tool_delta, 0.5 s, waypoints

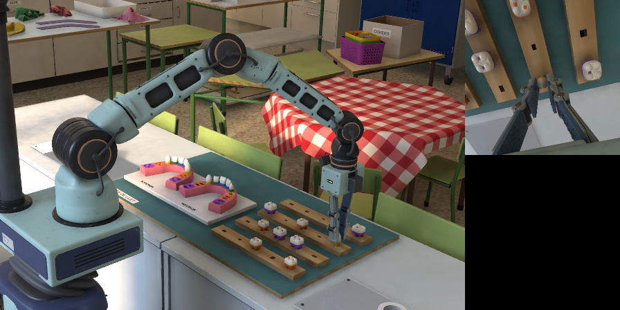R 284 819 1550, 0 100 -1, 74 1 67, 16. Base. Camera 882, 1 37 93, 100 -2 0

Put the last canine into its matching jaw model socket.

R542497420499500521493 B500500500
